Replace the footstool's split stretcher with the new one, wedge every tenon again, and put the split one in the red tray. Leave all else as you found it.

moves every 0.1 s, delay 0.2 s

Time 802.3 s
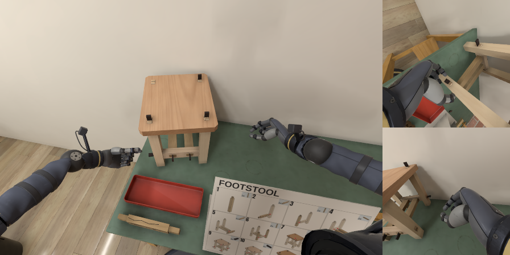C551 R563630354431568526527490596003t515533623i516559624m507543573r490540565l479539559e633576258 L448651348597509521518413454036t515488624i515418625m506457574r490460566l478461559e386597254 E489551

R551501488501507487500l500500501 L501489500516507507500e496498496
R550501486500506487500 L502488500516507508500e498500496
R549501484500505487500 L502488501516507508500
R549502481499505488500e498493468 L503488501515507507500
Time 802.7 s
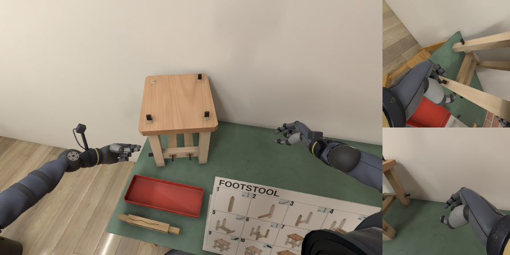C551 R585630350448578534534482592010t515529624i516564625m507543574r490540566l479539559e636569246 L449646348598516514521429433036t515488624i515418625m506457574r490460566l478461559e385596252 E489551

R548502479498505489500e494501464 L503489501515507507500
R546502476498504490500e490508461 L504488501516506507500
R544503473497503491500e486513459 L505488500517506507500
R542504469496502492500e483515461 L505488500516507507500
